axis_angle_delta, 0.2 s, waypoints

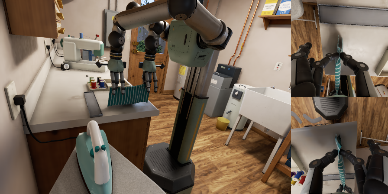R 391 106 124, 1 0 -100, 2 100 0, 0, tips 0 -12 145, 23 78 145, 0 5 147, -23 87 141. L 575 105 122, 0 -1 -100, -1 -100 1, 0, tips 0 9 145, 23 -78 145, 0 -8 146, -23 -78 145. Base. Camera 771 838 391, -43 -82 -38, -90 42 12

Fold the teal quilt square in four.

right position: -0.1 -0.8 -0.3; rotation: 0.99 -0.08 -0.09 0.1; thumb: 0.0 2.7 -1.6; index: 0.0 0.0 0.0; middle: 0.0 -4.0 -3.0; ring: 0.0 0.3 -0.2
left position: 0.0 -0.8 -0.2; rotation: -0.73 0.21 0.65 0.8; thumb: 0.0 -2.7 -1.7; index: 0.0 -0.1 0.0; middle: 0.0 3.8 -2.6; ring: 0.0 0.0 0.0
base: 0.0 0.0 0.0
